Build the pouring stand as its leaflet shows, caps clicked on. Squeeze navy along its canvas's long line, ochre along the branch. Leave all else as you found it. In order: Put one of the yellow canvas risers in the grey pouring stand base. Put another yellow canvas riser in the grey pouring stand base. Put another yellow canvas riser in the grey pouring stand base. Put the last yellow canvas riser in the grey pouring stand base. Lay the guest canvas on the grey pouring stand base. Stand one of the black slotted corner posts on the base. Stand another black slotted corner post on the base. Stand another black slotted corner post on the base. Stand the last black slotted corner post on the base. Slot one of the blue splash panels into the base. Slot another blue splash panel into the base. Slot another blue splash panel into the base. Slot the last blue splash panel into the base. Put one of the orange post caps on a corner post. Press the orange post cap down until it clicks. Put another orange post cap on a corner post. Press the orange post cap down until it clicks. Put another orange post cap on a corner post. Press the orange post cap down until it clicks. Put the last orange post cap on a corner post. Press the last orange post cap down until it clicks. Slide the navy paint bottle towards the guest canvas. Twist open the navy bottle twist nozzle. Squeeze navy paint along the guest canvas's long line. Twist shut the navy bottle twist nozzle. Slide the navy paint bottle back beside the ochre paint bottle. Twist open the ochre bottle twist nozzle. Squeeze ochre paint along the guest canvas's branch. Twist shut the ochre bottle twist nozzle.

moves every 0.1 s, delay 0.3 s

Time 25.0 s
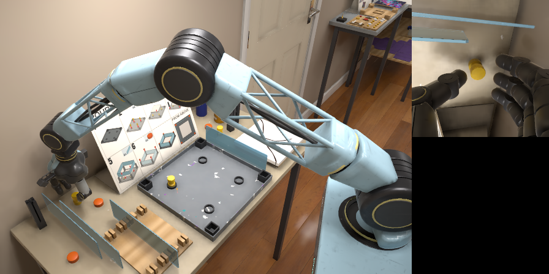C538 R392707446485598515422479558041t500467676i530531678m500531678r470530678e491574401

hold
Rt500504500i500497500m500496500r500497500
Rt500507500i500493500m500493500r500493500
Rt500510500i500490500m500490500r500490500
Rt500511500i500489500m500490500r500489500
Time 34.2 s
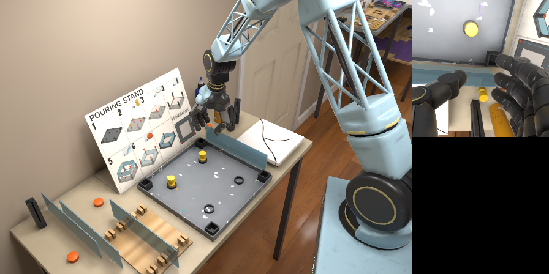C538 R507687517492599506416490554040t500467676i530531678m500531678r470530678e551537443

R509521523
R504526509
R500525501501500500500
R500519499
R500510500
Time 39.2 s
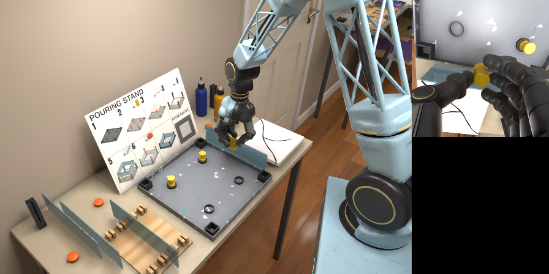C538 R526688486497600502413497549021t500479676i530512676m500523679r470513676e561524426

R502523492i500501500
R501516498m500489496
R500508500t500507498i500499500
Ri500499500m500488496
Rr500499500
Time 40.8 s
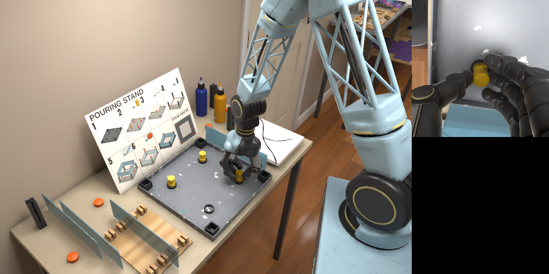C538 R530707469497600501413497549021t500478676i530514677m500522679r470514677e554530433

R500500500
hold
hold
hold
hold
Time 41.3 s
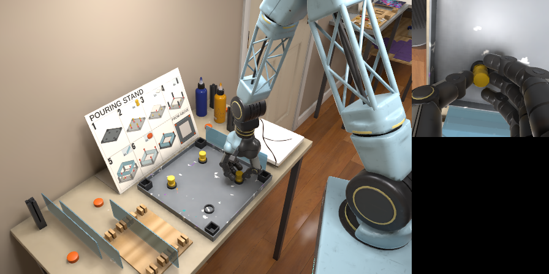C538 R530708469497600501413497549020t500478676i530513677m500522679r470513676e554530433

hold
Rt500506499m500492498
R500500501t500501500m500498500
Rt500499500m500501500
Ri500501500r500501500
R500500500t500499499i500502500m500501499r500502500
Rm500501500r500502500
Rt500496500i500505500m500504500r500504500
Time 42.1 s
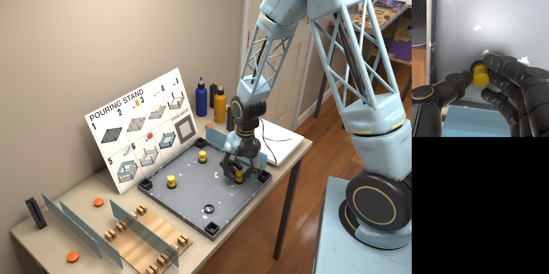C538 R530708469497600501413497549023t500477676i530513677m500523679r470513676e554530433

Rt500493500i500511501m500506500r500511501
Rt500490500i500515501m500508499r500514501
Rt500494500m500505499r500512501
Rm500501500r500507501
Rt500499500i500503500
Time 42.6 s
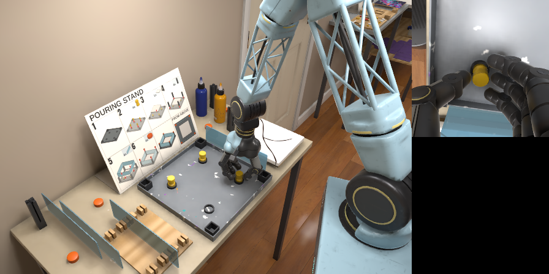C538 R530708469497600501413497549036t500471676i530524678m500529679r470523677e554530433

Rm500499500
Rr500501500
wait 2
R500492500
R500482500t500502500i500499500m500498500r500499500
R500469500m500499500
R500460500t500510497i500495499m500495499r500495499
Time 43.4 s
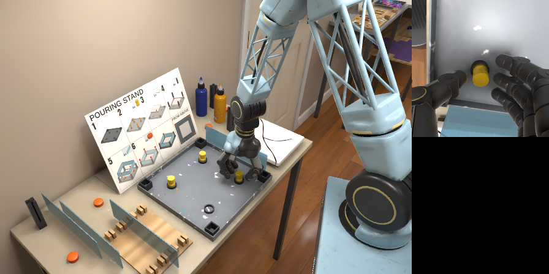C538 R530708469497600501413497549040t500467676i530530678m500530678r470530678e554530433

R499448500t500502500i500498500m500498500r500498500
R500438500t500506499i500497500m500497500r500497500
R500432500t500498501i500500501m500500501r500500501
R500430501
R495435509499497500500m500501500
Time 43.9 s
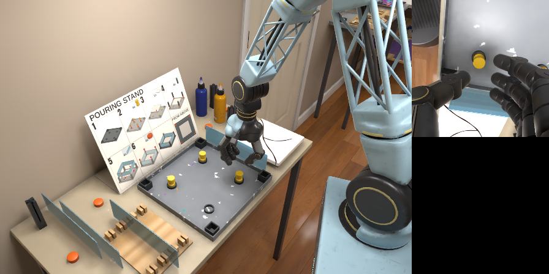C538 R529688469497600502413497549031t500473675i530528678m500527678r470527678e563521420

R490442519500493500500
R481457536501488501500
R473471550502483502500
R468482559503479503500
R467486562504478503500
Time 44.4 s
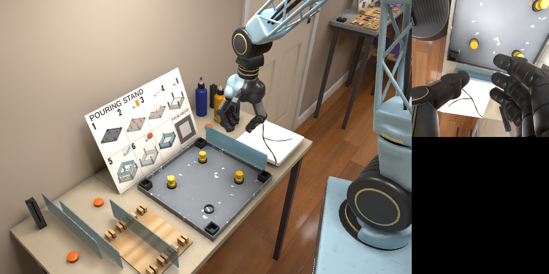C538 R527655474496600502410495543033t500471676i530528678m500527678r470527678e581512400

R468485562504478504500
R467485562505478504500
R468486562505478504500
R467486562505478504500
R469487562505476505500
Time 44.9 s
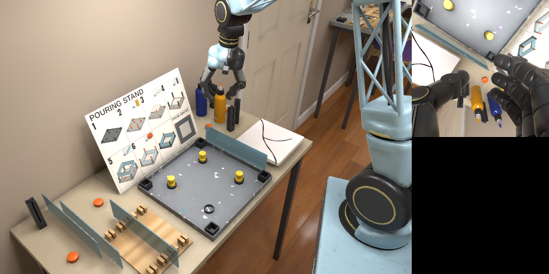C538 R511645504490599505401489508033t500471676i530528678m500527678r470527678e572517414

R470489563505473506500
R473492563506468507500
R477495562507464507500
R481498558508462507500
R484501554508462508500
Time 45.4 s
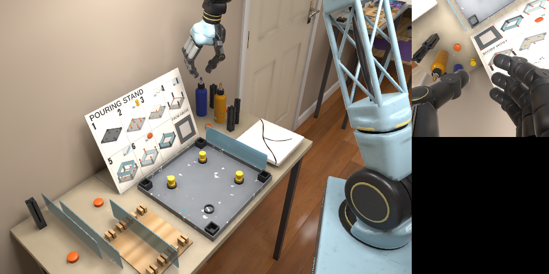C538 R493638538479598505411483458033t500471676i530528678m500527678r470527678e563531441

R486510548507465508500
R488521543506469507500
R491537529505478505500
R495551515503488503500
R498558504
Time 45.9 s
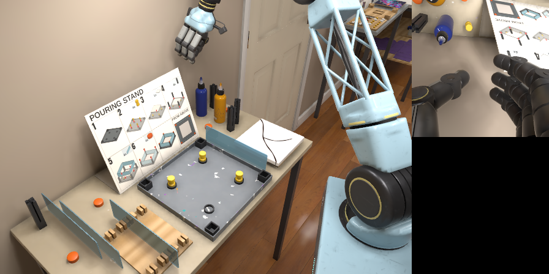C538 R485641565467594498455482412033t500471676i530528678m500527678r470527678e564551468

R499560500501499501500
R498556498503496499500
R497548497505492498500
R496539495506489497500
R498535494506487496500
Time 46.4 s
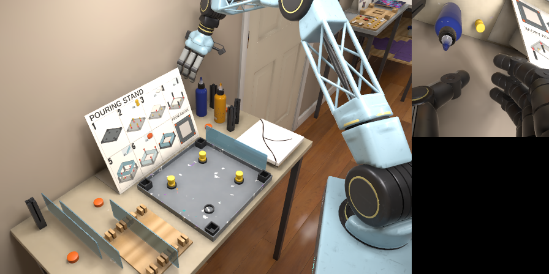C538 R484666569465594496467484407033t500471676i530528678m500527678r470527678e564562477

R498530494506488495500
R498527494506489496500
R498524494505492496500
R499522495503495496500
R497518496502497496500
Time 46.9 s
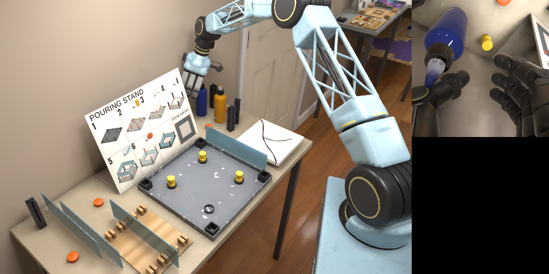C538 R482685566472596499485494401033t500471676i530528678m500527678r470527678e560568480

R496515497502499496500
R498509498
hold
hold
hold
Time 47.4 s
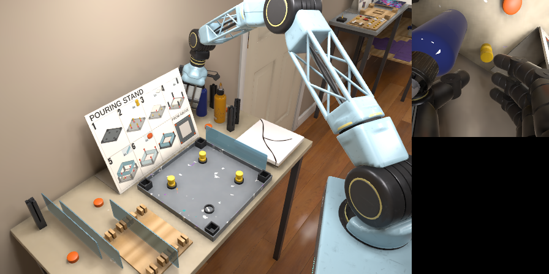C538 R481695564478598502493500400033t500471676i530528678m500527678r470527678e555572480

R498506498500500499500
R497512496500500497500
R497514496500501497500
R498512497501501497500
R500510498501500497500
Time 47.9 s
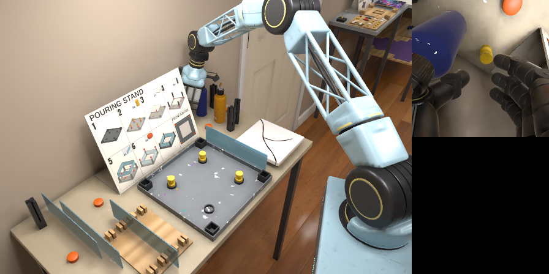C538 R481697563480598502493500400033t500471676i530528678m500527678r470527678e553573480

R499511498500499497500
R500511498500499497500
R502511498500500496500e488506498
R502511498501500496500e487505496
R500511497501500496500
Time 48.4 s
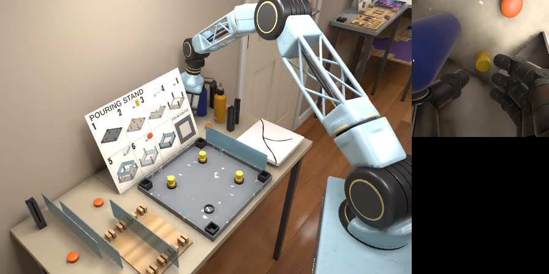C538 R480703562485599502493501400033t500471676i530528678m500527678r470527678e549576480

R502511498501501496500
R502509498501501496500
R502506499501500497500
hold
R501500500
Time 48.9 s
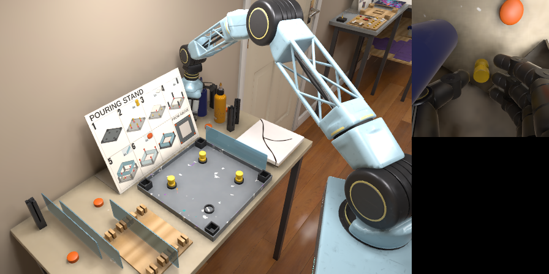C538 R481709561492600503492503400033t500471676i530528678m500527678r470527678e543579478

Rt500501500i500497500m500498500r500498500
Rt500505500i500494500m500495500r500494500
Rt500508500m500495500
Rt500504500i500494500m500495500r500494500
Rt500504500i500494500m500495500r500494500
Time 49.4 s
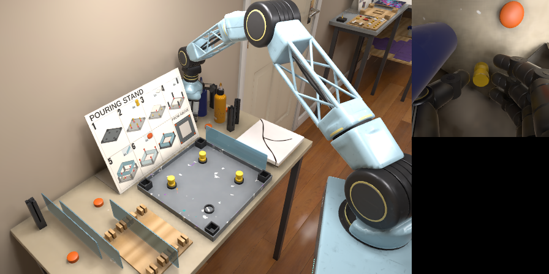C538 R482710561493600504492503400032t500472676i530526678m500527678r470526678e543579478

Rt500504499i500497499m500497499r500497499
Rt500514494i500494497m500492497r500494497
Rt500523489i500490495m500487495r500490495
Rt500523490i500490496m500485495r500490496
Ri500492497m500479493r500492497
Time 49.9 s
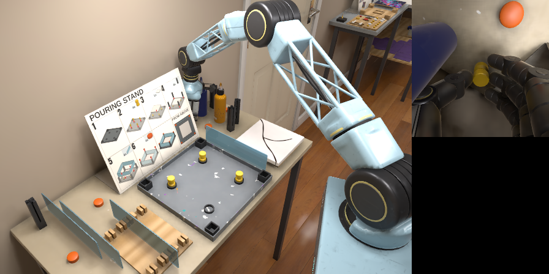C538 R482710561493600504492503400022t500477676i530518678m500523679r470518678e543579478

Rt500516494m500475491
Rt500513495i500497500m500473491r500497500
Rt500511496i500500501m500474491r500499501
R500500500t500509497i500502502m500479494r500502502
R499496500500500502500t500507498i500503501m500481494r500503501
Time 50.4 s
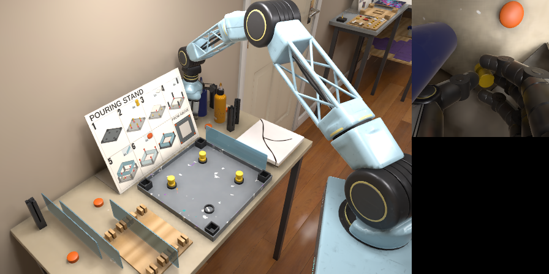C538 R482709561493600504492503400019t500486673i530506673m500528680r470506673e543579478

R498490501499500504500t500505499i500504502m500482495r500504502
R498485503499500505500t500503499i500504501m500484495r500504501
R498484504499500505500t500503499r500504501
R497484503499500505500t500502499i500503501m500486496r500503501
R499483502499500505500m500484495
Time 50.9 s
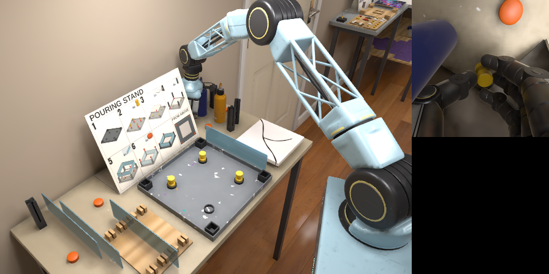C538 R481707561490599503492502400020t500484674i530510675m500527680r470509675e544578478

R502483502500500505500t500505498
R502484502500500504500t500507498
R503483503500499504500t500509497i500499500r500499500
R502482503499499504500
R504478504498501505500m500485495
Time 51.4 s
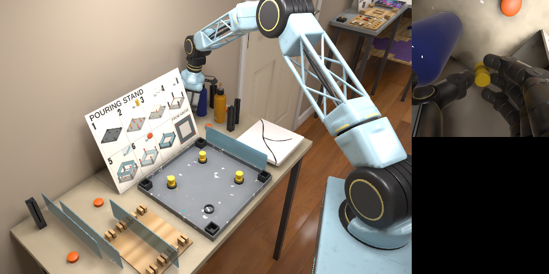C538 R481698563481598503492501400021t500480675i530513676m500524679r470513676e552573479

R505473506497504505500
R504468507496508506500
R503465507494512506500t500508498
R503460507492515506500t500507498m500486496
R504455507492516506500r500501500
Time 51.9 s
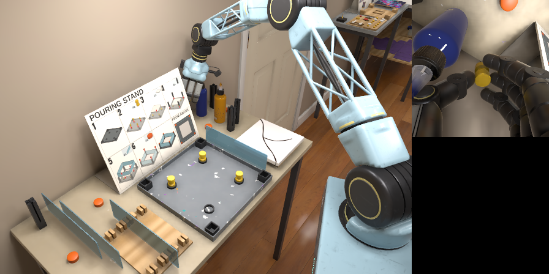C538 R482686565473596500487497401020t500481675i530512676m500524679r470512676e559568479

R504447504494512504500t500506498i500501500m500488496
R502442501496507502500
R500436499t500505498e501480485
R501436496499501500500m500487496
R502446483500502499500t500506498
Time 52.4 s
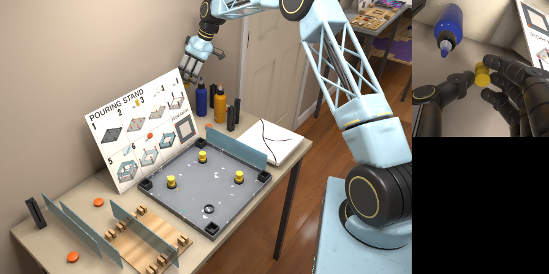C538 R484661568465594497466485407021t500480676i530512676m500524679r470512676e565560476

R504461468500503498500
R506479451500505496500t500508498m500487496e510459461
R508490440500506495500
R509498433500507495500
R509499431500508495500
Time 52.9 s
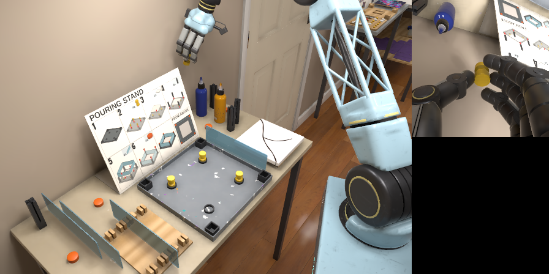C538 R485638556467594499461485409021t500480676i530513676m500524679r470513676e567544462

R510500431499508495500t500506498m500488496
R510501431499507494500t500505498m500489496
R509503431499507494500i500501501r500501501
R508505431499507494500m500490497
R509507432499508494500m500489496
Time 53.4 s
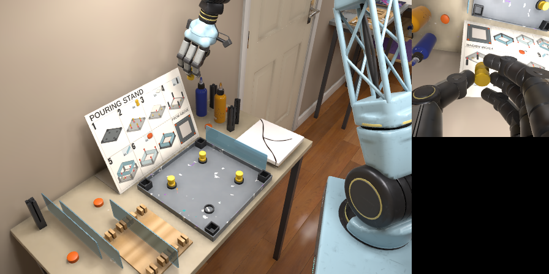C538 R490638522475597504448490415021t500480676i530513676m500524679r470513676e572525435

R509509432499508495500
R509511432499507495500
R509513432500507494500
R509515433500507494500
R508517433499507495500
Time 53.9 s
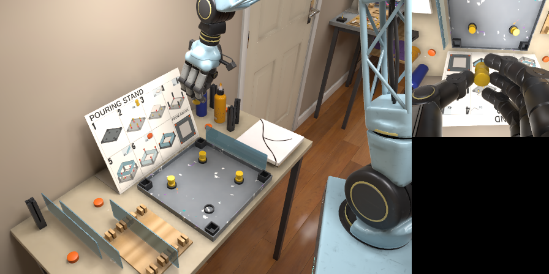C538 R495642487484598506436494423021t500479676i530514677m500523679r470514677e577515411

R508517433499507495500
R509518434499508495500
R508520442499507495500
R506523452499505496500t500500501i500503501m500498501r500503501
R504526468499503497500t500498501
